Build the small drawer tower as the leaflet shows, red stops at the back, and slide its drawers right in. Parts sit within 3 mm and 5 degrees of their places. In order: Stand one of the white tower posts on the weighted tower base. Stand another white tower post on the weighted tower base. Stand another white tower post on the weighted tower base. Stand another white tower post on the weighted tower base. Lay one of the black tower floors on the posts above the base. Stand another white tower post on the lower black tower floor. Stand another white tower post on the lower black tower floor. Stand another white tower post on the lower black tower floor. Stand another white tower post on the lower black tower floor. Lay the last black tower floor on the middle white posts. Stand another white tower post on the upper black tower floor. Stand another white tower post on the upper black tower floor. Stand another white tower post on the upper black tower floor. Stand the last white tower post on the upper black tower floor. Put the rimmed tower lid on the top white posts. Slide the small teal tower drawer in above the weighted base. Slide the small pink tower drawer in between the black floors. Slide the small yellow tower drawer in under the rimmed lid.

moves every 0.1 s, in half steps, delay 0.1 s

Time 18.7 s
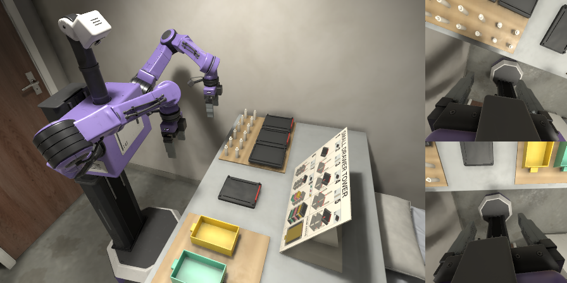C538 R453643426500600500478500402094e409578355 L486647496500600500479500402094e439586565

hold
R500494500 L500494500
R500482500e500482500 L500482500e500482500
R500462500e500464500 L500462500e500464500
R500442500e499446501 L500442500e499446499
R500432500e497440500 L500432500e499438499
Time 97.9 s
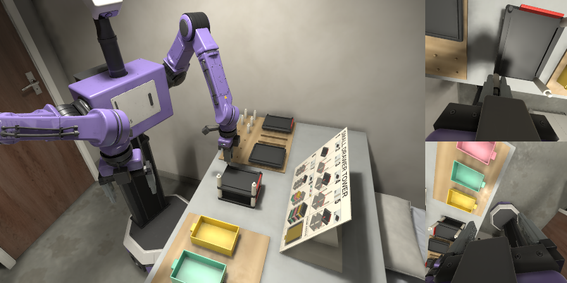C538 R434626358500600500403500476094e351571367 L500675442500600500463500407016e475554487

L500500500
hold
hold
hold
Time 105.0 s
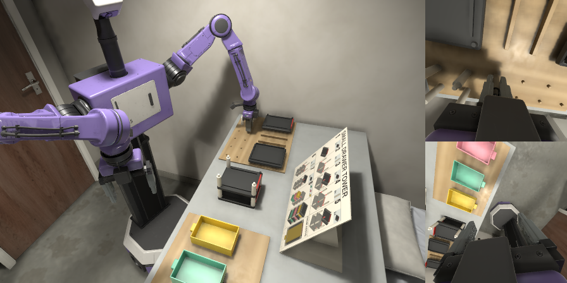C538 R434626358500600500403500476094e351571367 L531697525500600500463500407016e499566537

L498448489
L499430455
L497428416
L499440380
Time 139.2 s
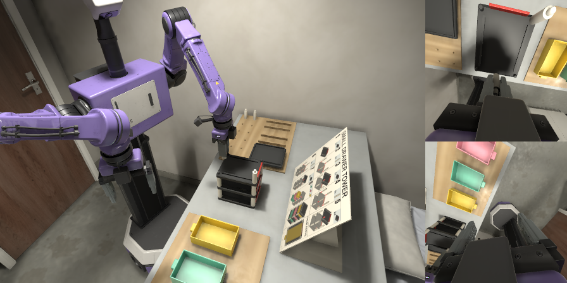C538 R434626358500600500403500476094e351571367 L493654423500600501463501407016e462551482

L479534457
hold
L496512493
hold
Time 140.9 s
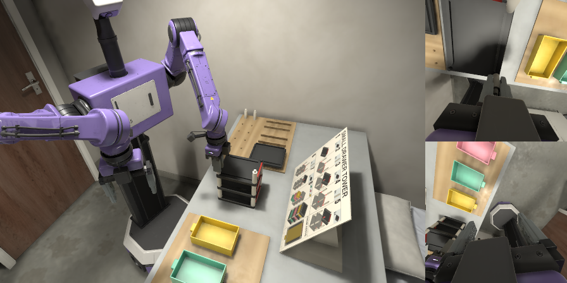C538 R434626358500600500403500476094e351571367 L490662415500600500463500407016e465556478

hold
hold
hold
L500504500500500500520
hold
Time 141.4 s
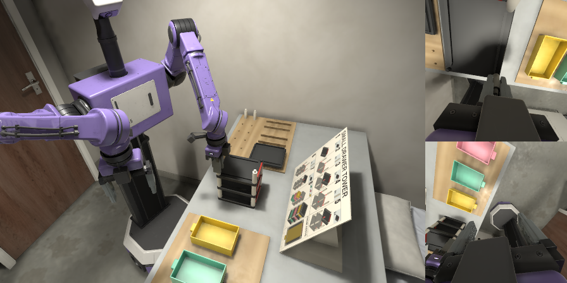C538 R434626358500600500403500476094e351571367 L490663415500600500463500407016e466556477

hold
hold
L499484501
L499456501
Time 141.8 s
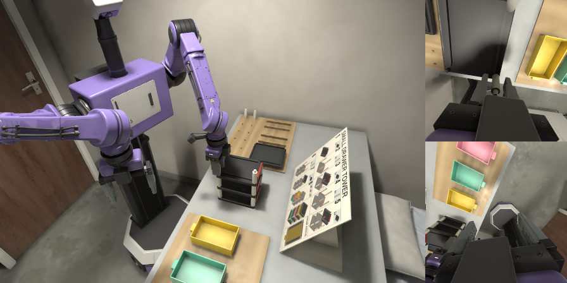C538 R434626358500600500403500476094e351571367 L490664415500600500463500407036e466556477

L506430513500496500500
L518416538500488500500
L534430570500480497500
L549464601500472497500
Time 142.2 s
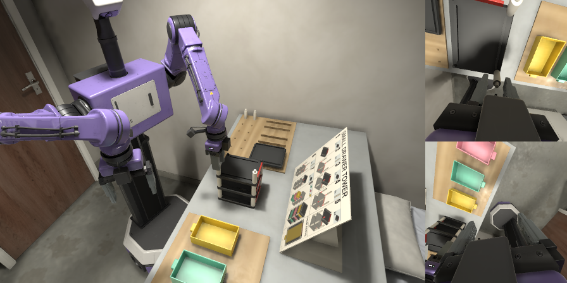C538 R434626358500600500403500476094e351571367 L490656417501600500465500406036e464553481

L559500625502468496500
L566522638502464496500
L570532642502464496500
L570534645502464496500
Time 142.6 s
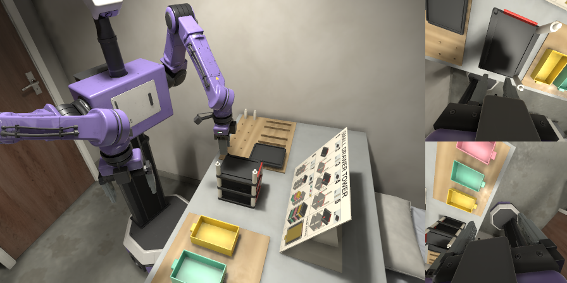C538 R434626358500600500403500476094e351571367 L498652433503600500479501402036e463546491

L568534643503464494500
L570536645503464494500e520492546
L568536643503464494500e525494542
L570536645502464496500
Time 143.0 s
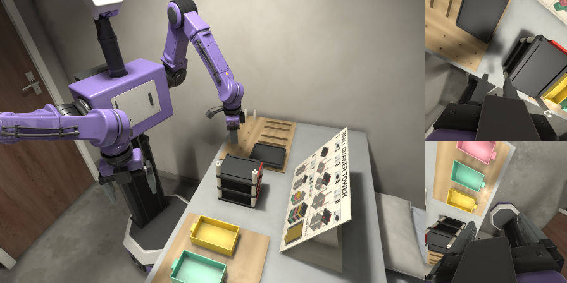C538 R434626358500600500403500476094e351571367 L508657454505600501498501400036e465544498

L570536645502464496500
L568536646503464494500
L568536646503464494500
L567534645503464494500
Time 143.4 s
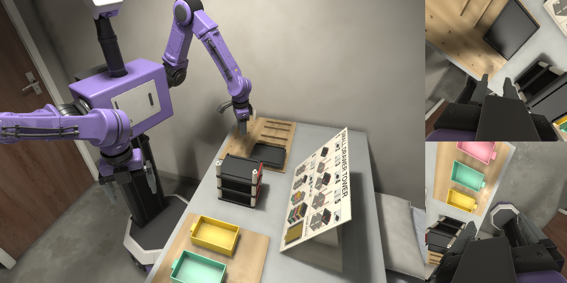C538 R434626358500600500403500476094e351571367 L518663476506600503517502401036e470544505

L564536647503464494500
L560536649503464494500
L550536652503464494500
L539536656503464494500
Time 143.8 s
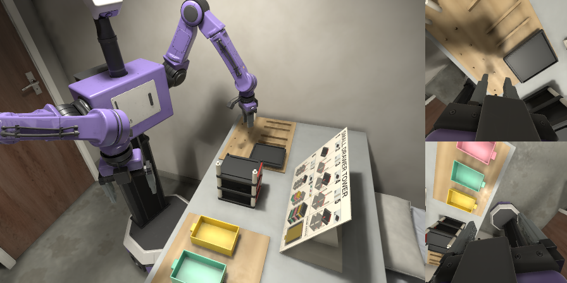C538 R434626358500600500403500476094e351571367 L528668498507600505535502406036e477546511

L525536658503464494500
L514536661503464494500
L507536662503464494500
L501534661503464494500
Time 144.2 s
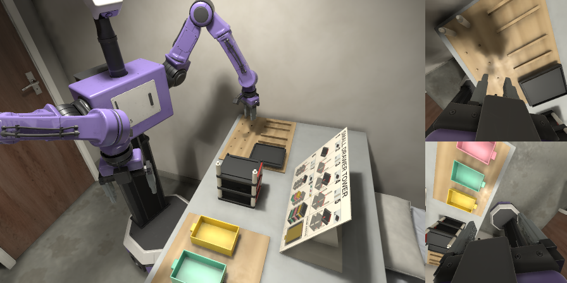C538 R434626358500600500403500476094e351571367 L532674521509599507552502414036e482548519

L498534661503464494500
L498534661503464494500
L497532651503466494500
L499528633503472494500e514528571
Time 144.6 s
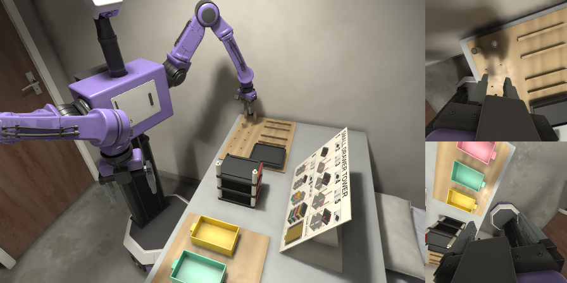C538 R434626358500600500403500476094e351571367 L532679544509599509567501426036e486551530

L498522599504478496500e509522554
L499512561e504514534
Le502508514
hold
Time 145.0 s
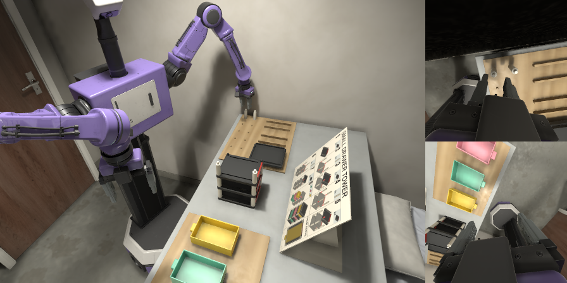C538 R434626358500600500403500476094e351571367 L531683562510599512576500435036e488555539

L501500504500500500500
hold
L501500501
hold
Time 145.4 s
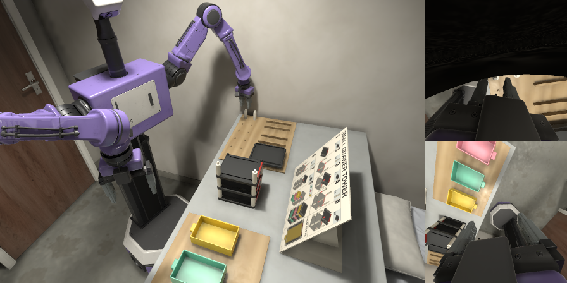C538 R434626358500600500403500476094e351571367 L531683563510599512577500436036e488556540

L500508500
L501526499
L501546499
L503562500
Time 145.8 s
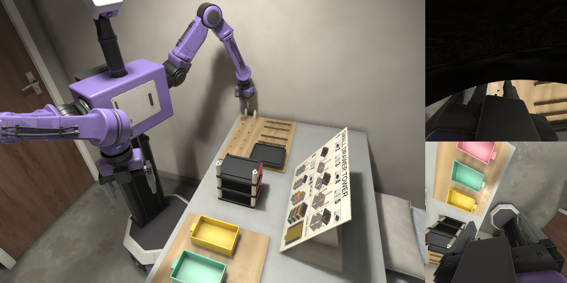C538 R434626358500600500403500476094e351571367 L531684563510599512576500436036e488556541

L503568500
L500564500
L500550500
hold
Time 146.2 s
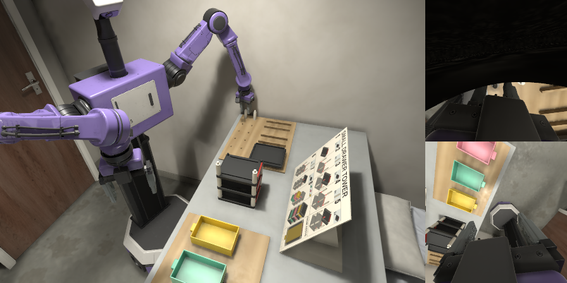C538 R434626358500600500403500476094e351571367 L532693563510599512576500436036e494563542

hold
L500504500
L500502500500500500464
hold
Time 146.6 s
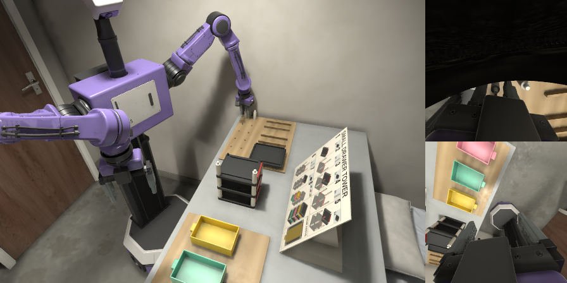C538 R434626358500600500403500476094e351571367 L532697563510599512576500436036e497565542

hold
hold
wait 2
L500474497500502500500
L501448489500508500500
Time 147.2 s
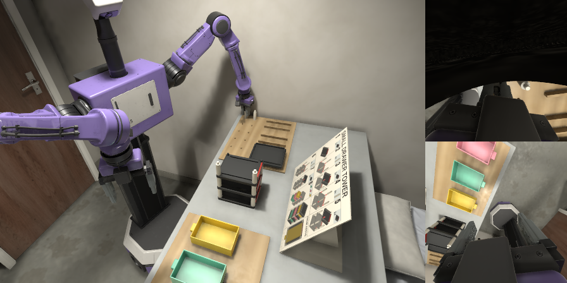C538 R434626358500600500403500476094e351571367 L532697563510599512576500436016e497566542

L502426455500518500500
L501422415499528499500
L501430380500534500500
L502442360500538500500
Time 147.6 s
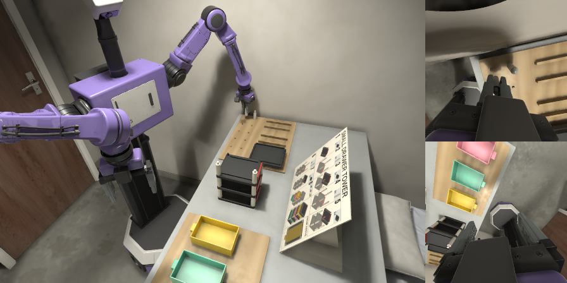C538 R434626358500600500403500476094e351571367 L532687556512599511570500429016e492559539

L503452351500540500500
L504458347500542500500
L503460346500542500500
L502458344499542501500
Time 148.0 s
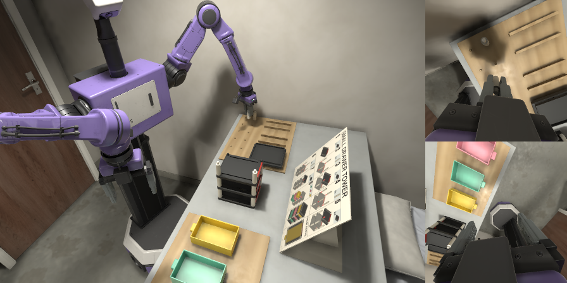C538 R434626358500600500403500476094e351571367 L533680534514599509554500416016e487552526

L500458343499542501500
L499458344499540501500
L489458345500540500500
L479456346500540500500
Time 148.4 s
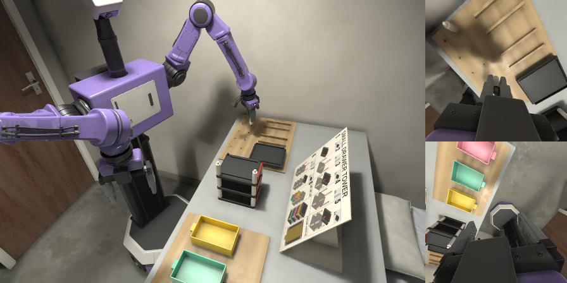C538 R434626358500600500403500476094e351571367 L534674511515599506535500406016e482548516

L463456350499542499500
L450456353497542500500
L437456360499542501500
L427456364499542501500
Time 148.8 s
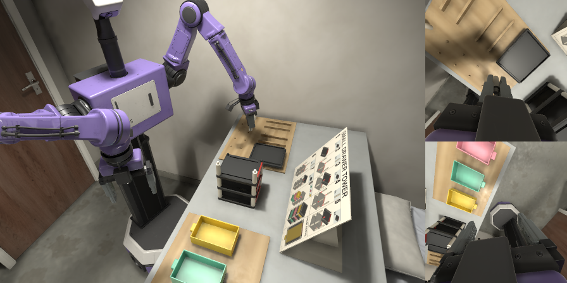C538 R434626358500600500403500476094e351571367 L529667489517599503515500401016e475546507

L421456366499542501500e448482482
L417458367499542501500e453486484
L417458367499540501500e457488485
L416458369499540501500
